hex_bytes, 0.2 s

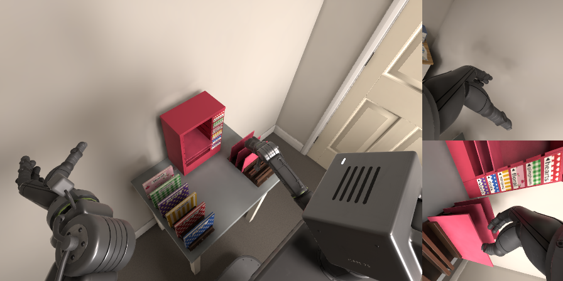R 238 911 642, 34 85 39, -74 -1 67, 30, tips 12 18 105, 20 60 106, 5 60 105, -8 33 55, -18 32 50. L -260 345 222, -19 12 97, 95 -21 22, 81, tips 13 10 103, 18 -89 104, 3 -89 105, -11 -90 102, -24 -88 86. Base. Camera 1076, 3 80 60, 100 -4 0

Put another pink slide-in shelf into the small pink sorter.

7F880080F81A82D821A12800800800800800800800800800800800800800800800800800800800800800000800800800800800800800800800800800800800800800800800800
